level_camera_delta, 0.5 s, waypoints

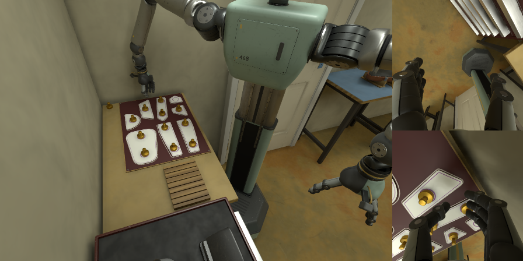R -299 737 1167, 8 99 7, 25 -9 96, 32, tips 0 -24 145, 23 22 146, 0 25 147, -23 23 146. L 433 560 311, 0 100 1, -86 0 51, 126, tips 0 76 145, 23 -74 147, 0 -74 147, -23 -74 147. Base. Camera 1676, 1 67 74, 100 -2 0

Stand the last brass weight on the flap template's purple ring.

R308505458512520533498t500500500i500501500m500497500r500500500 L499500500500500500500 B500500500
